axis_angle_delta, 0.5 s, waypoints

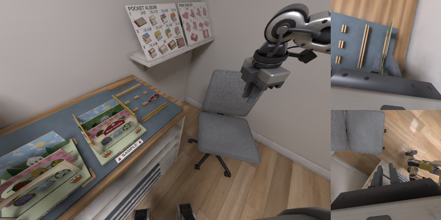R 394 -331 1051, 0 -16 -99, -100 0 0, 18. L 356 727 981, -28 32 -91, 75 66 0, 18. Base. Head -6 46. Camera 120 -8 1299, 69 -7 -72, -10 -100 0

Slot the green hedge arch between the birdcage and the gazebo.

left position: 0.0 0.0 -3.0; rotation: -0.97 -0.21 0.15 0.1
base: 0.0 0.0 0.0
